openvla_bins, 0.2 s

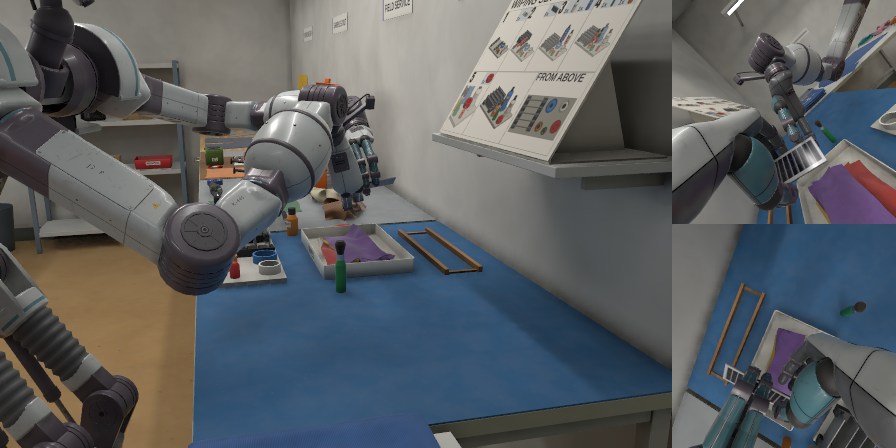R 31 -91 1445, 6 20 98, 21 95 -21, 28, tips 21 34 153, 30 82 155, 6 82 155. L 75 -97 1483, 23 95 -20, -5 22 97, 48, tips 22 -23 153, 29 -91 155, 6 -92 154. Base. Camera 455, -2 -97 -25

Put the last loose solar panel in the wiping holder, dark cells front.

128 129 133 128 128 128 60 128 128 128 128 128 128 128 128 128 128 128 128 128 128 128 71 128 128 128 128 128 128 128 128 128 128 128 128
